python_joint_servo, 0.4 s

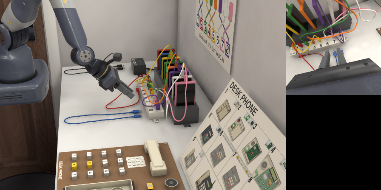R joints 35 44 117 -52 -31 22, 478 -179 888, 71 0 -70, 0 -100 0, 25. Torso joints 532. Base. Camera 312 -1496 1535, 14 88 -44, 99 -17 -1
arm.servo_j([0.607, 0.759, 2.038, -0.916, -0.543, 0.387])
arm.gripper.move(0.025)
torso.move(0.532)
base.move(0.000, 0.000, 0.000)

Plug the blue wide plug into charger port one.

arm.servo_j([0.583, 0.809, 1.994, -0.890, -0.538, 0.378])
